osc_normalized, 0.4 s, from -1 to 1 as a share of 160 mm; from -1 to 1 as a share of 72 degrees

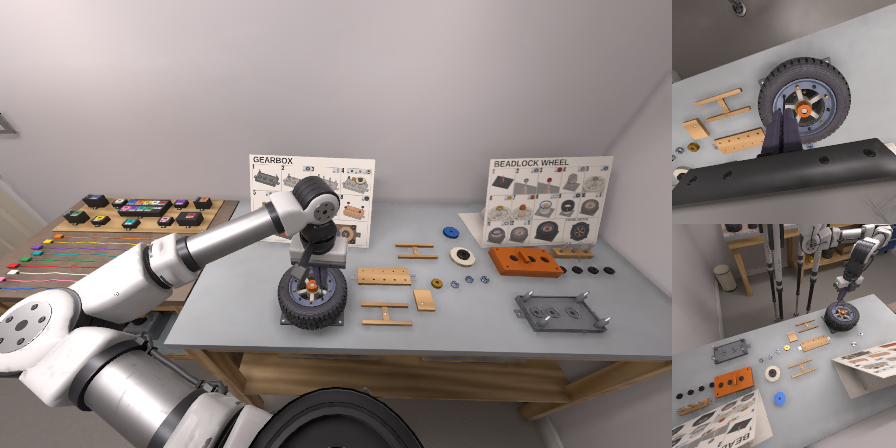R 578 34 166, 0 0 -100, 9 100 0, 2. Base. Head 0 42. Camera 254 0 627, 74 0 -67, 0 -100 0

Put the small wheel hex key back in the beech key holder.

[-0.002, 0.003, 0.075, 0.000, 0.000, 0.000, 1.00, 0.000, 0.000, 0.000, 0.000, 0.000]
